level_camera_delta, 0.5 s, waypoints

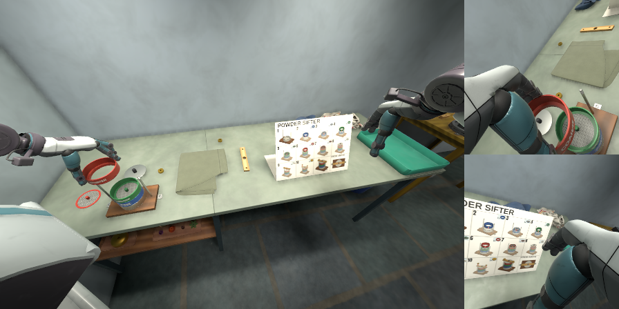R 474 331 414, 0 100 0, 42 0 91, 119, tips 21 -14 152, 30 130 154, 6 130 155. L -491 436 374, 0 100 1, -41 1 -91, 105, tips 21 6 154, 30 -122 156, 6 -118 155. Base. Head 25 45. Camera 670, 0 70 71, 100 0 0

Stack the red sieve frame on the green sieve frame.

R500500500500500500500t500500500 L535565491499518499485t500487502i500504502m500506500 B500500500 E499500
